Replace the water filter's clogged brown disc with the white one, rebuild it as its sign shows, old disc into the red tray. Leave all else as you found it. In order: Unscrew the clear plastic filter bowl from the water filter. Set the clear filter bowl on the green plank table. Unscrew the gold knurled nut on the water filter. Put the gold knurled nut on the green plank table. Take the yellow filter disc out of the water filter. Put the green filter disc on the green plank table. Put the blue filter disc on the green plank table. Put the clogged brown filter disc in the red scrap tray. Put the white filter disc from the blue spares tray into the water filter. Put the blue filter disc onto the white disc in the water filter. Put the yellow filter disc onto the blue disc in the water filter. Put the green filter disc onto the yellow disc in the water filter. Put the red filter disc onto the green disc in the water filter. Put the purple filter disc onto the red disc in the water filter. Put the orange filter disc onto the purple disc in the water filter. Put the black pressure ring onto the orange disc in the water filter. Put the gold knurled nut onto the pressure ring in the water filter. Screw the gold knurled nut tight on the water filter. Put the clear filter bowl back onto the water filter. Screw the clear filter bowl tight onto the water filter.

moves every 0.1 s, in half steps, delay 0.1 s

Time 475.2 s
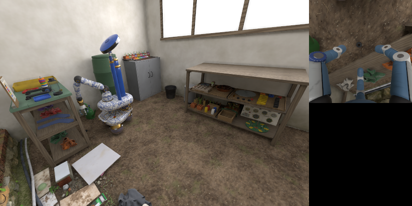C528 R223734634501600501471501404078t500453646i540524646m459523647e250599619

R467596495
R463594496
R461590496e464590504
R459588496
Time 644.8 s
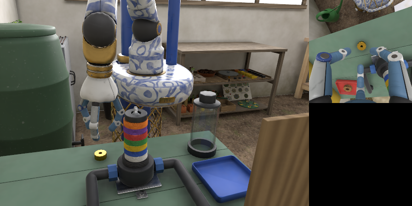C521 R468571386498600501591503459052t500466646i529517646m471517646e473446437

R499502498497488495500
hold
hold
hold
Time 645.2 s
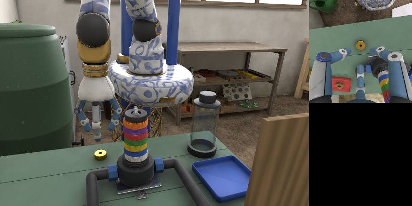C521 R468571386500600499593500464052t500466646i529517646m471517646e471446438

hold
hold
R499500503502500499500
hold
hold
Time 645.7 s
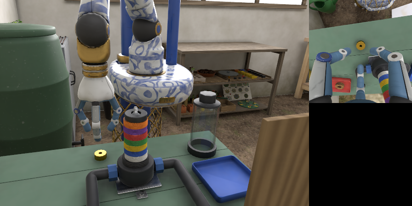C521 R468571386500600500593500464052t500466646i529517646m471517646e471446438

hold
R500520500500492500500
R500542500500484500500
R500556500500480500500
R501560502500480500500
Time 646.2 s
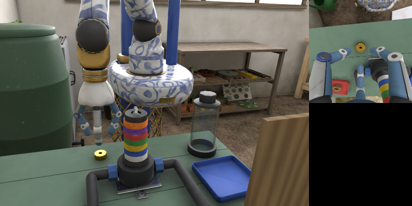C521 R468577386500600500596500472052t500466646i529517646m471517646e469450434

R499548503498486501500
R501534502498494501500
R501524502
R500518500
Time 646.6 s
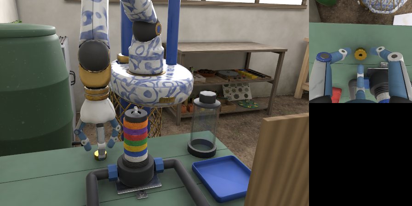C521 R468587386500600500598500480052t500466646i529517646m471517646e468455429

R500510500
hold
R500500500
hold
Rt500502500i498499500m502499500
